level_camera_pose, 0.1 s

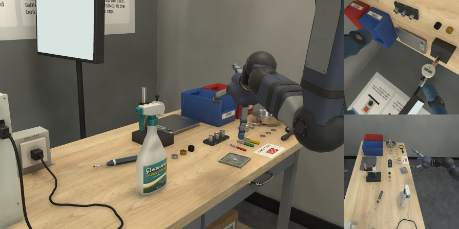R 206 282 1026, -4 58 81, -100 2 -6, 100, tips 0 -58 147, 115 0 129, 0 58 147, -115 0 129. Base. Camera 535, 1 31 95, 100 -2 0
R552570506496558581400502494100t500500500i500500500m500500500r500500500 B500500500

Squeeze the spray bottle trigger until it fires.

R550570506497555584406527478101
